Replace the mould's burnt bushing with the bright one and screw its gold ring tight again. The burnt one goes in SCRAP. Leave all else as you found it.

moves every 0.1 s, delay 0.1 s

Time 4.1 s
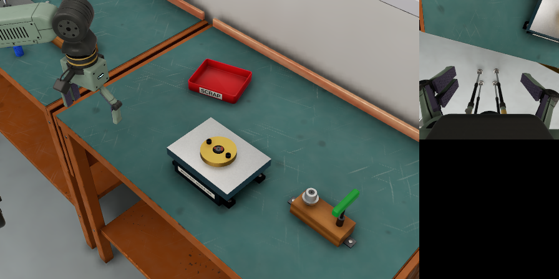C546 R432700465500600501586500448120e344660466

hold
B501498500
B503494500
B506488500
B509482500
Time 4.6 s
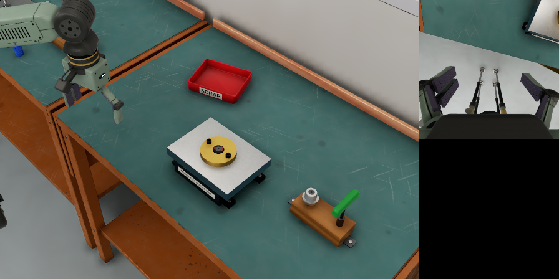C546 R434700465500600501586500448120e346660466

B512476501
B514471501
B516467501
B517464500
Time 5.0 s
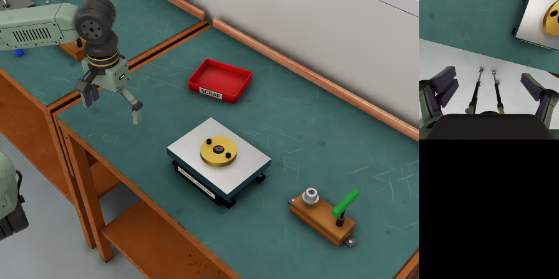C546 R447700464500600501586500449120e359660465

B519461500
B520458501
B520458501
B520458501
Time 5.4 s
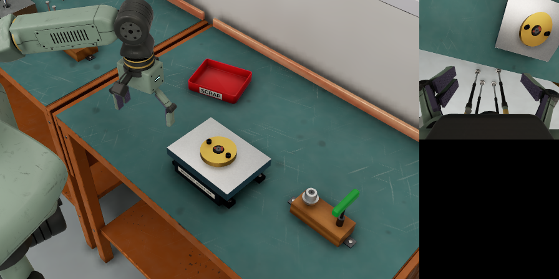C546 R466700463500600501586500449120e378660463

B521459500
B520460500
B518463500
B516467501
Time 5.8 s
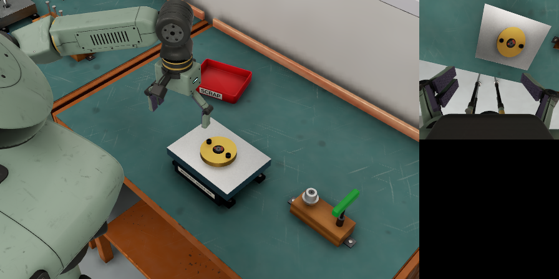C546 R485700461500600501586500449120e397660461

B514471501
B512475501
B510480500
B507487500
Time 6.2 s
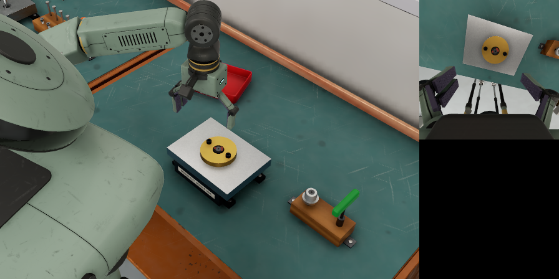C546 R496700460500600501586500449120e407660460

B503493500
hold
hold
hold
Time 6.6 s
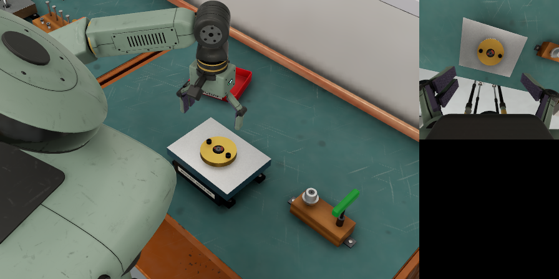C546 R499700460500600501586500449120e411660460

hold
hold
R508500495500501500496
R517501490499502500486
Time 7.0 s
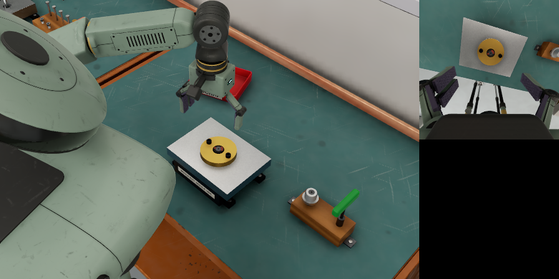C546 R500700459500600501586500449120e412659460

R528502483499503500500
R538503477500504500477e541502518
R544504473500504500500e551502518
R547504472500504500480e553498513
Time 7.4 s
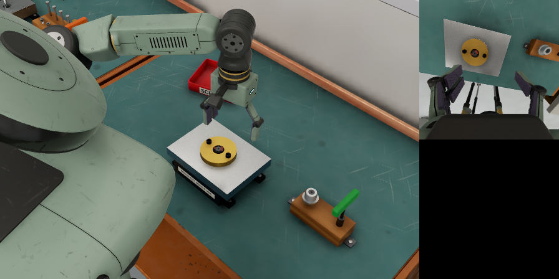C546 R515701450500600500583500444094e428659467

R548503470500505500500e558504512
R549503469500505500480e560505509
R549504470500505499500
R548504471500505499484
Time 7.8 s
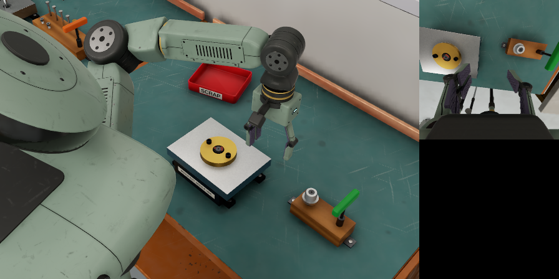C546 R536703438499600500579501438070e453659469

R548503471500505499500e556504494
R550504471500505499480e559511493
R548504471500505499500e556509488
R545504472500505499489
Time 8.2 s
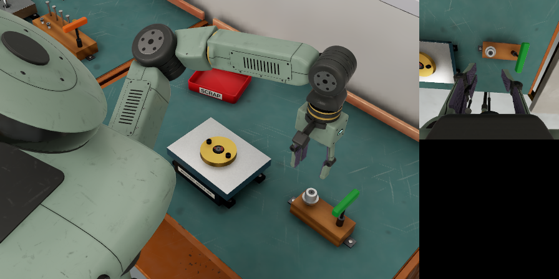C546 R556704425499600500574501433047e478661466

R538507476500504499500
R530512483500503499500
R517516491
R507516497
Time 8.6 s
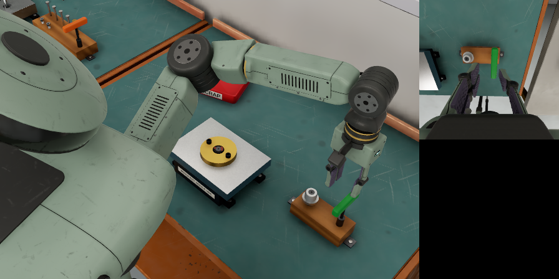C546 R569709417499600500571500429041e492663460

R501510500
hold
hold
hold
hold
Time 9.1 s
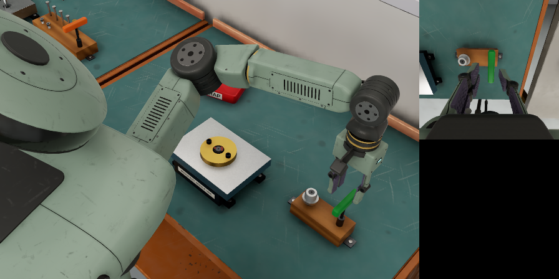C546 R569711417500600500571500430041e492665461

R502507499
R503515498500501500495
R503521498
R502522499500500500492
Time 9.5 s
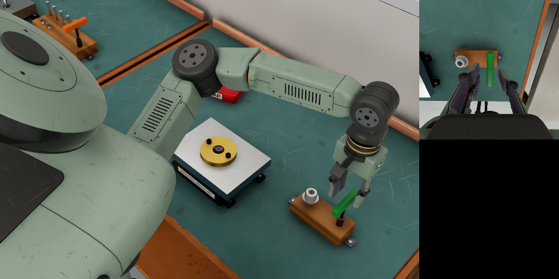C546 R570717417500600500570500429036e493667461

R501521499500500500500
R500516500
R500508500
R500503500
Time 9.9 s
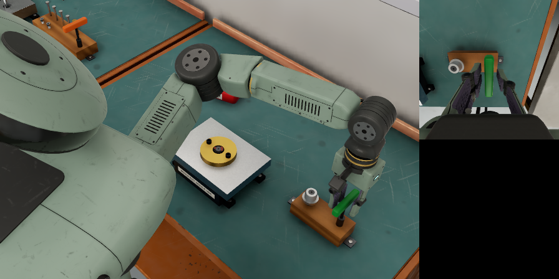C546 R571723416500600500570500429032e493670462

hold
R500500500500500500468
hold
hold
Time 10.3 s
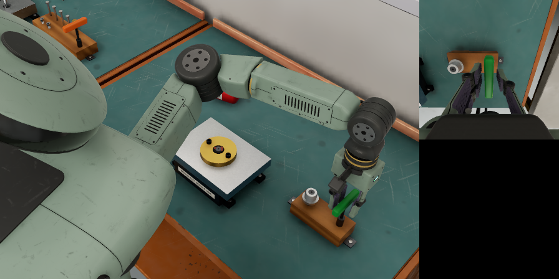C546 R571724416500600500570500429029e493670462

hold
hold
hold
hold
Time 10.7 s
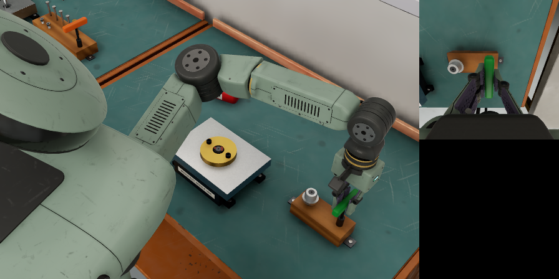C546 R571724416500600500570500429015e493670462

hold
hold
hold
R500491500
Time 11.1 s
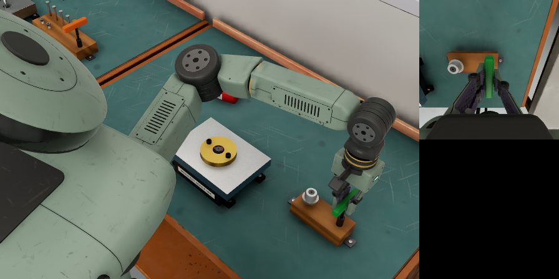C546 R571724416500600500570500429014e493670462

R500481500
R500468500
R500459500
R499455500
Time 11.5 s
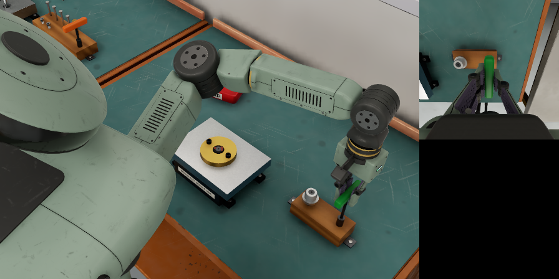C546 R571711417500600500570500429014e493665460

R497457502500501500500
R488466508500503500500
R478477515500505500500
R467489523500508500500
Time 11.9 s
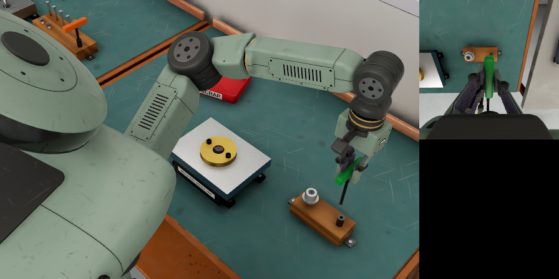C546 R566697420501600500567500426014e488659460

R459497528500510501500
R454500531500511501500e452508522
R452501533500512501500e451510520
R453500532500512501500e452513517
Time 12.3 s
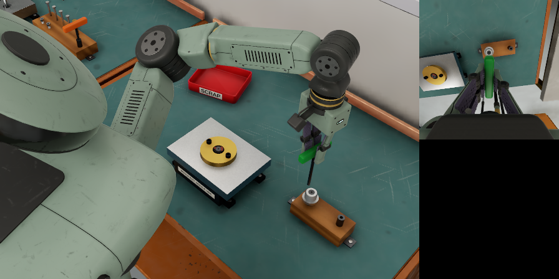C546 R547696432501600500555500416014e469663469

R454501531500512501500e452513513
R453500531500512501500e446504506
R453500531500511501500e444501501
R453500532500511501500e443498496
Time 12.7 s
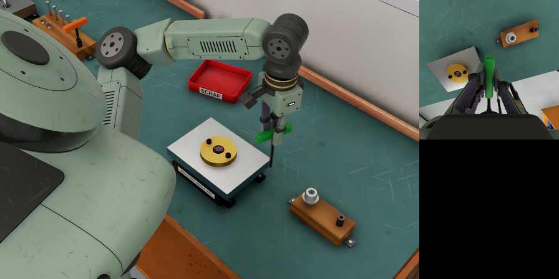C546 R527696446501600500540500408014e446666472

R456501530500511501500e449504496
R463501525500509500500e461510497
R470503520500507500500e467507495
R483508512500505501500e477496492
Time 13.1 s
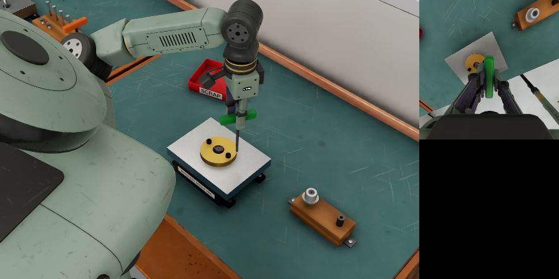C546 R511697457501600500527500404014e427668470

R492511506e486495494
R498508502
hold
hold
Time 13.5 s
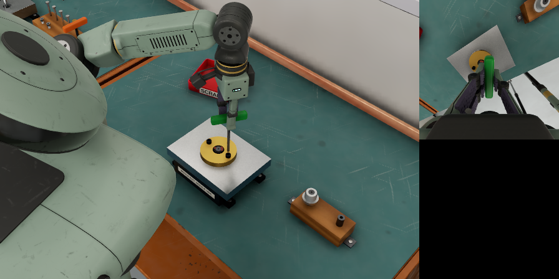C546 R509700458500600500525500403014e424667469

hold
R500501500
R500503500
R500504499500499500500
R500504499
R500504500
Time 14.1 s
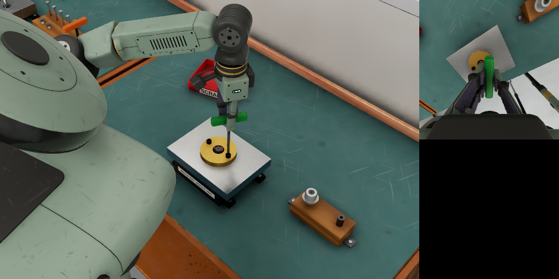C546 R509701458500600500525500403014e424668469

R500505500
R500505500
R500504500
R500503500
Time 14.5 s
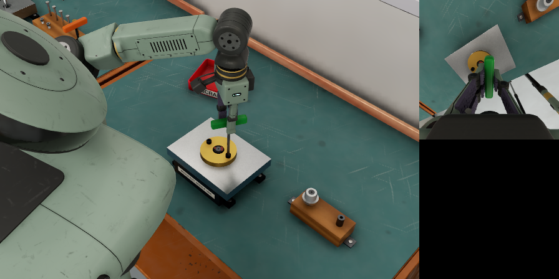C546 R509703458500600500525500403014e423669469

hold
hold
R501500501500478500500
R500500501500456500500
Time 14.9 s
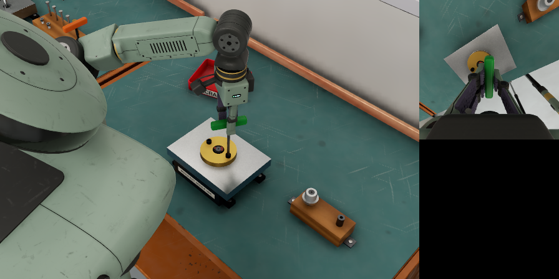C546 R509704458500600500537500407014e423668469

R500500500500447500500e490472484
R500500500500445500500e493479488
R500500500501445500500e497488493
R500500500500447500500e499497498
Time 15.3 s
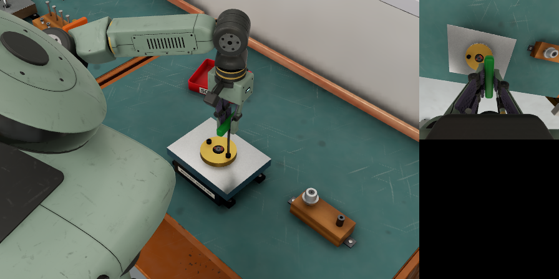C546 R509704458500600500592500461014e420659464

R500500501500447500500e500502501
R500500500500447500500e500499499
R500500500500446500500e499499499
R500500500500447500500e500502501
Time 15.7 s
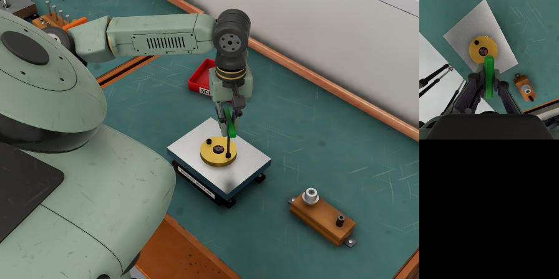C546 R508704458500600500593500537014e420659464

R500500500500446500500e500500500
R500500500500446500500e499499499
R500500500501446500500e501502501
R500500500501447501500e501498499
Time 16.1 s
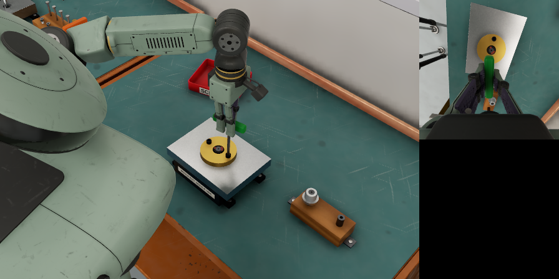C546 R508704458500600500537500593014e420660464

R500500500500447501500e501499500
R500500500500446500500e500502501
R500500500500446500500e500498499
R500500500500447500500e500498499
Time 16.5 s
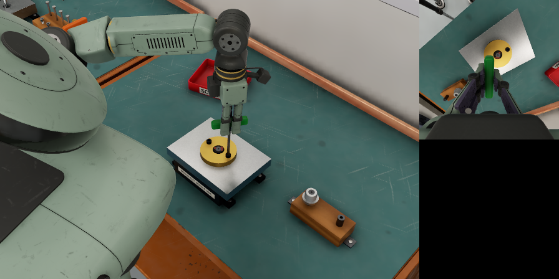C546 R508704458500600500461500592014e420659464

R500500500501446501500e501501501
R500500500501446501500e502501501
R500500500500446500500e501502501
R500500500500446500500e500500500
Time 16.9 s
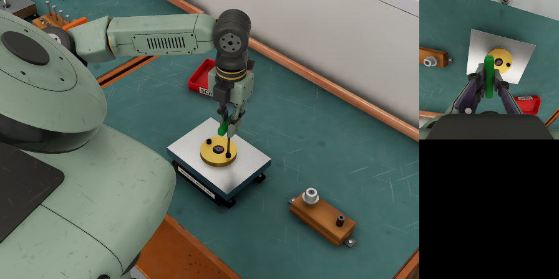C546 R509704458500600500407500537014e420660464

R500500500500446501500e500499500
R500500500500447501500e501499500
R500500500500447501500e500500500
R500500500500446501500e499495497
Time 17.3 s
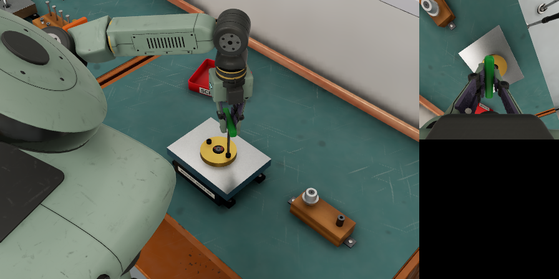C546 R509703458500600500408500460014e420659464

R500500500500445501500e499493496
R500499500500449500500e499493496
R500496500500468500500
R500492500500492500500
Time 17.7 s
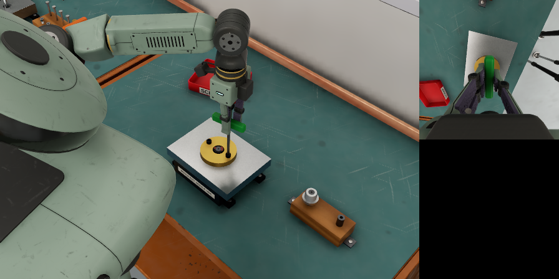C546 R509703458500600500453500412014e419656462

R500493500500521500500
R500497500500543500500
R500501500500554500500
R500501500500555500500
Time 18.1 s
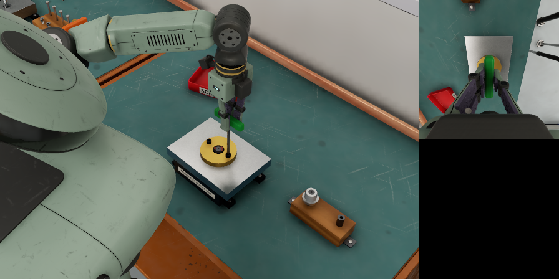C546 R509701458500600500416500445014e422663466

R500500499500556500500e505515508
R500500500500555500500e502504502
R500499500500556500500e500500500
R500499500500556499500e499500500
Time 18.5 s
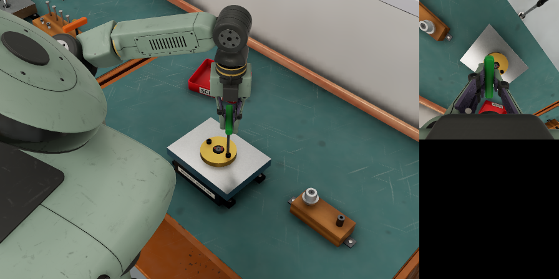C546 R509701458500600500403500525014e423667468

R500500500500555499500e499500500
R500500500500555500500e499500500
R500500500500556500500e500500500
R500500500500555500500e500500500
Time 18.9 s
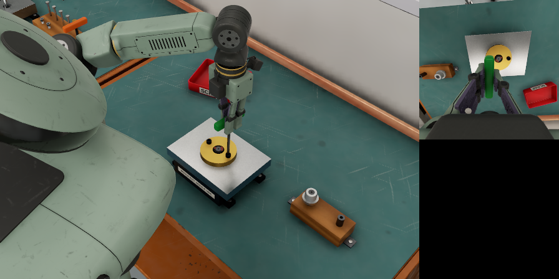C546 R509701458500600500451500587014e423667468

R500500500499555500500e499500500
R500500500499555500500e499500500
R500500500500555499500e500501500
R500500500500557499500e499501500
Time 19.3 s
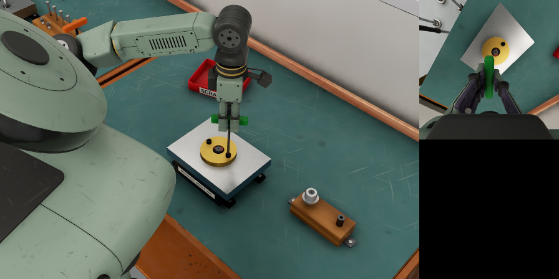C546 R509701458500600500530500595014e423667469

R500500500500556500500e500500500
R500499500500555500500e501500500
R500499500500555500500e500500500
R500500500500556500500e500499500
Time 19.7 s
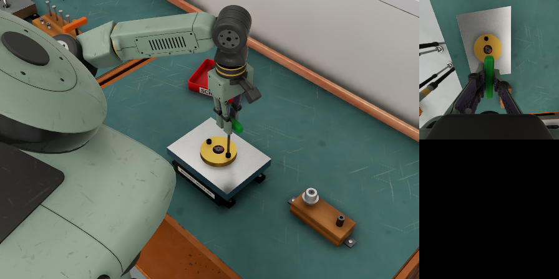C546 R509701458500600500586500551014e423667469

R500500500500555500500e500499500
R500500500500556500500e500500500
R500500500499555500500e500500500
R501500500499555500500e500500500
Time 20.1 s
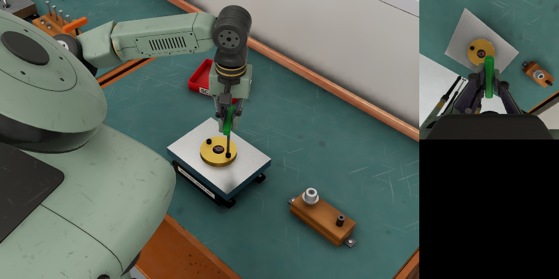C546 R508701458500600500596500472014e423667469

R501500500500555499500e500500500
R500500500500553499500e501502501
R500501500500533500500e498497499
R500503500e497493496
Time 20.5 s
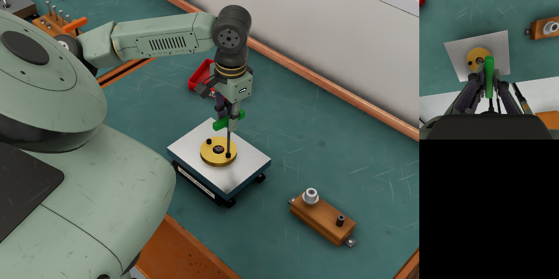C546 R509702458500600500551500414014e423668469

R500504500500502500500e497495497
R500504500
R500503500
hold
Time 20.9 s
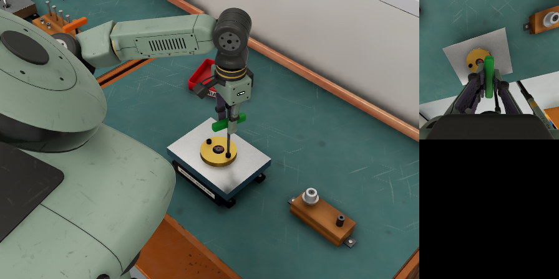C546 R509703458500600500547500412014e422666468

hold
R500500500500477500500
R500500500500454500500
R500500500500446500500e494480488
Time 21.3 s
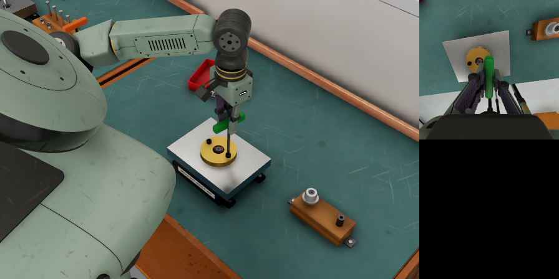C546 R509703458500600500573500431014e421662466

R500500500500445500500e497489493
R500500500500445500500e499498498
R500500500500444500500e501504502
R500500500500443500500e500500500
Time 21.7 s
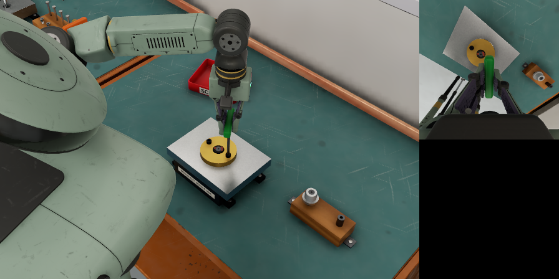C546 R509703458500600500600500506014e420660464

R500500500500444500500e500498499
R500500500500444500500e500502501
R500500500500444500500e501503502
R500499500500444500500e499497498
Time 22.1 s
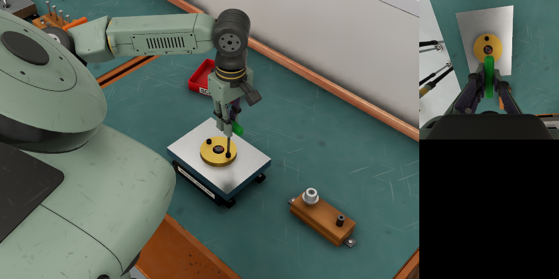C546 R508703458500600500563500577014e420660464

R500500500500445500500e499498498
R500500500500444500500e500501500
R500499500500445501500e501501501
R500499500500445501500e500499500
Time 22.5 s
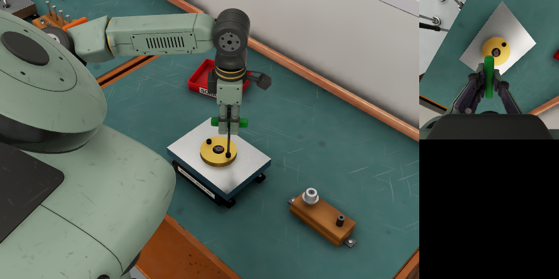C546 R508703458500600500487500599014e420659464

R500499500501444500500e500499500
R500500500501444500500e500498499
R500500500500444500500e500499499
R500500500500445501500e501502501
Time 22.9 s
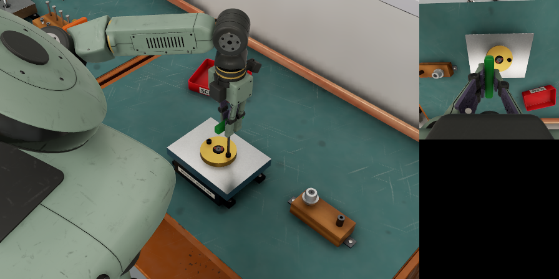C546 R508703458500600500418500558014e420659464

R500500500500445501500e501503502
R500499500500444501500e500498499
R500499500500443501500e500498499
R500499500500445501500e501500501
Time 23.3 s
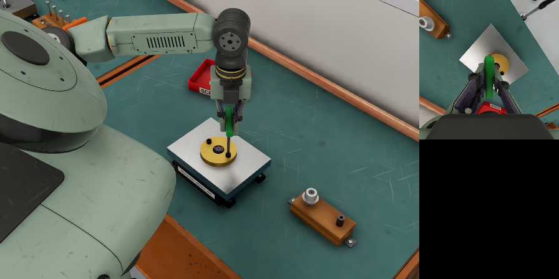C546 R509703458500600500402500480014e420659464

R500499500501444501500e500496498
R500500500501444501500e499493496
R500499500500448500500e498492495
R500496500500466500500
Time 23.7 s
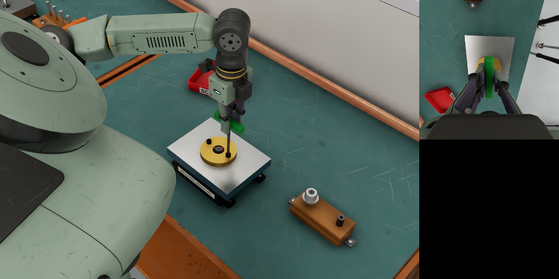C546 R509703458500600500439500421014e420658463

R500492500500491500500
R500493500500521500500
R500498500500543500500e507524515
R500501500500553500500e507523514
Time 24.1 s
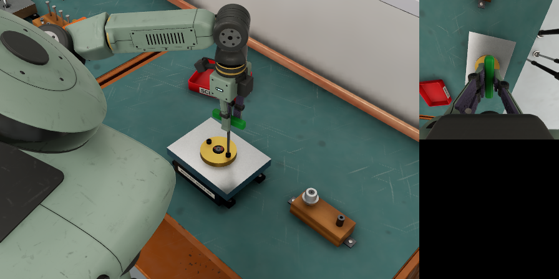C546 R509701458500600500429500429014e421660465

R500501499500555500500
R500499499500556500500e506515509
R500500500500556500500e504511506
R500500500500555500500e500502501
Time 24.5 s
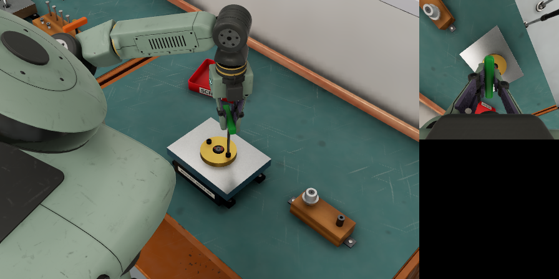C546 R509701458500600500400500503014e423667468

R500500500500555500500e499498499
R500500500500556500500e500502501
R500500500500555499500e499503501
R500500500499556499500e498499499
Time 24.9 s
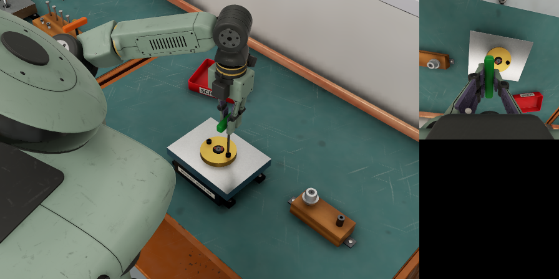C546 R509701458500600500433500574014e423667469

R499499500500556500500e498497498
R500499500500556500500e500498499
R500500501500556500500e500500500
R500500501500556500500e501501501
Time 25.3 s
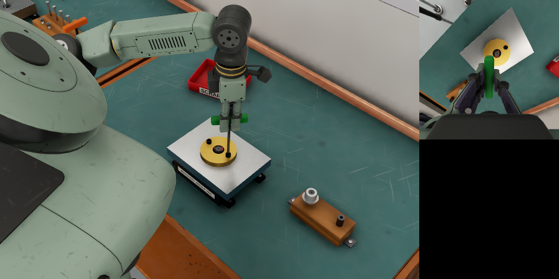C546 R509701458500600500498500600014e423667468

R500500500500556500500e500500500
R500500500499557500500e500499500
R500500500499556500500e500500500
R500500500500556499500e500501500
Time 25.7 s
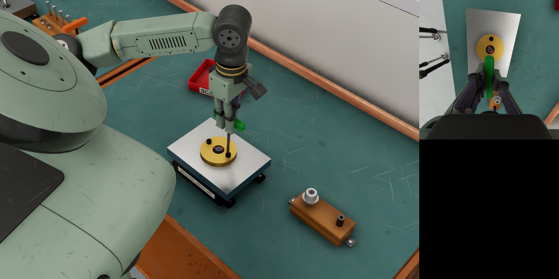C546 R508701458500600500579500561014e423667468

R501500500500555499500e500500500
R500499500500556500500e500500500
R500499500500555500500e501500500
R500500500500555500500e500500500
